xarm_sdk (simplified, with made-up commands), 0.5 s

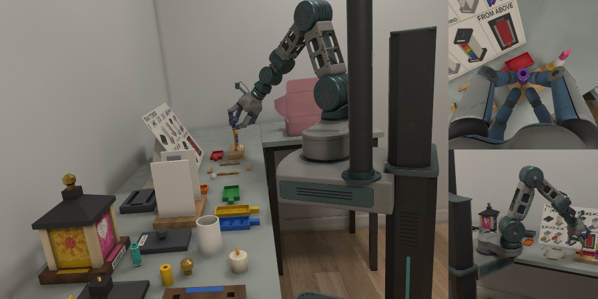R 512 -306 153, 68 -5 -73, -56 -68 -48, 23, tips 0 -24 157, 23 0 157, 0 18 156, -19 0 155. Base. Camera -180 995 431, 49 -83 -25, -87 -48 -11
arm.set_servo_cartesian([512.1, -306.0, 153.0, -147.0, -28.9, -57.2])
arm.set_gripper_position(121)
arm.move_thumb(0.0, -23.7, 157.0)
arm.move_index(22.9, 0.0, 156.7)
arm.move_middle(0.0, 18.1, 155.5)
arm.move_ring(-18.5, 0.0, 155.2)
base.move(0.0, 0.0, 0.0)

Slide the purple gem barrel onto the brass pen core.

arm.set_servo_cartesian([511.9, -305.2, 144.9, -147.0, -28.9, -57.2])
arm.set_gripper_position(107)
arm.move_thumb(0.0, -21.4, 156.2)
arm.move_index(19.1, -1.0, 155.5)
arm.move_middle(0.0, 18.5, 155.7)
arm.move_ring(-18.8, 0.0, 155.9)
